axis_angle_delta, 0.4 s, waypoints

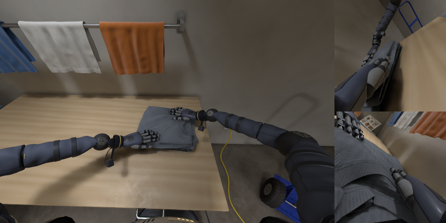R 605 -92 803, 18 31 -93, 46 82 36, 30, tips 56 104 74, 27 144 97, 5 154 101, -18 145 97, -40 123 85. L 420 129 805, 12 -32 -94, -34 88 -35, 30, tips 55 -104 74, 26 -143 97, 4 -154 102, -17 -145 97, -40 -123 85. Base. Head 0 46. Camera 130 0 1395, 70 0 -72, 0 -100 0

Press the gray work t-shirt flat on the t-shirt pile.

right position: 0.0 -0.1 2.1; rotation: -0.62 0.79 -0.02 0.7; gripper: 2.7; thumb: -0.1 0.0 0.0; index: -0.1 -0.1 0.1; middle: -0.1 -0.4 0.4; ring: 0.0 -0.1 0.1; little: 0.0 0.0 0.0
left position: 0.1 0.2 2.2; rotation: 0.82 0.57 -0.07 0.5; gripper: 2.8; thumb: 0.0 0.0 0.0; index: 0.0 0.2 0.2; middle: 0.0 0.1 0.2; ring: 0.0 0.1 0.0; little: 0.0 0.1 0.1
base: 0.0 0.0 0.0
